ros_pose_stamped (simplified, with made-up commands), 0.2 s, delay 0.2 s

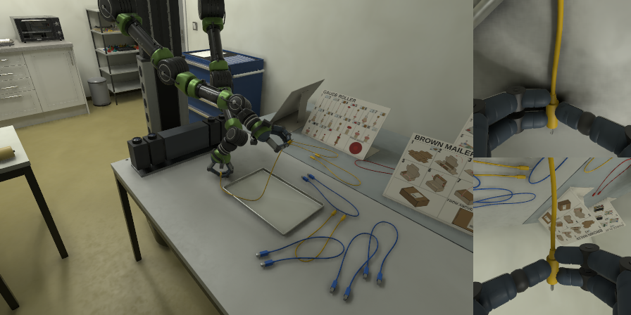R 835 169 1004, 53 73 -43, -72 66 22, 3, tips 0 -10 127, 12 11 131, -12 10 130. L 533 42 720, -6 4 -100, -51 -86 0, 4, tips 0 11 127, 12 -10 130, -12 -10 130. Base. Camera 1502 -461 1479, -73 45 -51, 50 86 3
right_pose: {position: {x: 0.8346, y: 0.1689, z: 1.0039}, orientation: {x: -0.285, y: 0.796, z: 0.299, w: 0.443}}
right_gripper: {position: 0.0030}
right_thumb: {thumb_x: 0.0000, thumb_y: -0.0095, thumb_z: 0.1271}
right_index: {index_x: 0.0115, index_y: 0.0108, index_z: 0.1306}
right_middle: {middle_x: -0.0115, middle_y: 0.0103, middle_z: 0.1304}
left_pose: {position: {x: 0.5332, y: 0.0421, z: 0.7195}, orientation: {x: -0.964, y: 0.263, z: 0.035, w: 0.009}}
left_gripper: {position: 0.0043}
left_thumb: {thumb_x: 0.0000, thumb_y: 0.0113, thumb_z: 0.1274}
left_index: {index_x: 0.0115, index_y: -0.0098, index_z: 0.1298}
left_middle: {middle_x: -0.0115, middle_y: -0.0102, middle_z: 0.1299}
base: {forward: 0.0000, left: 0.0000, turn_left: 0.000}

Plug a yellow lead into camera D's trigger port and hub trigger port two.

right_pose: {position: {x: 0.8356, y: 0.1638, z: 1.0070}, orientation: {x: -0.286, y: 0.794, z: 0.298, w: 0.446}}
right_gripper: {position: 0.0000}
right_thumb: {thumb_x: 0.0000, thumb_y: -0.0011, thumb_z: 0.1224}
right_index: {index_x: 0.0115, index_y: 0.0018, index_z: 0.1252}
right_middle: {middle_x: -0.0115, middle_y: 0.0021, middle_z: 0.1260}
left_pose: {position: {x: 0.5284, y: 0.0432, z: 0.7544}, orientation: {x: -0.958, y: 0.284, z: 0.027, w: 0.009}}
left_gripper: {position: 0.0000}
left_thumb: {thumb_x: 0.0000, thumb_y: 0.0026, thumb_z: 0.1221}
left_index: {index_x: 0.0115, index_y: -0.0021, index_z: 0.1252}
left_middle: {middle_x: -0.0115, middle_y: -0.0029, middle_z: 0.1260}
